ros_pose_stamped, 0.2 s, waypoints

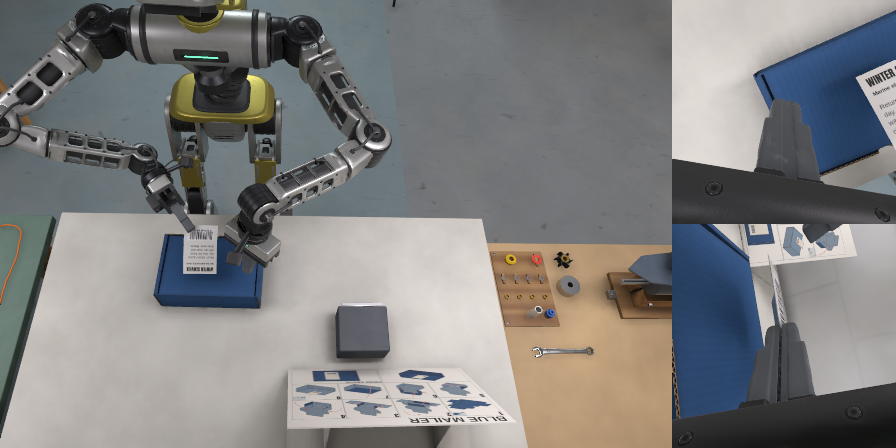R 416 -33 163, 79 59 -17, 22 -1 98, 0. L 528 111 193, 21 -14 -97, -61 -79 -1, 0. Base. Camera 944 202 1176, -47 10 -88, 3 100 9
right_pose: {position: {x: 0.4156, y: -0.0327, z: 0.1634}, orientation: {x: 0.388, y: 0.658, z: 0.595, w: 0.249}}
right_gripper: {position: 0.0000}
left_pose: {position: {x: 0.5282, y: 0.1112, z: 0.1933}, orientation: {x: 0.939, y: -0.320, z: 0.123, w: 0.035}}
left_gripper: {position: 0.0000}
base: {forward: 0.0000, left: 0.0000, turn_left: 0.000}

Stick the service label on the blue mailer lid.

right_pose: {position: {x: 0.4262, y: -0.0336, z: 0.1442}, orientation: {x: 0.385, y: 0.658, z: 0.596, w: 0.252}}
left_pose: {position: {x: 0.5273, y: 0.0843, z: 0.1859}, orientation: {x: 0.953, y: -0.272, z: 0.127, w: 0.035}}
left_gripper: {position: 0.0003}
base: {forward: -0.0001, left: 0.0000, turn_left: 0.000}
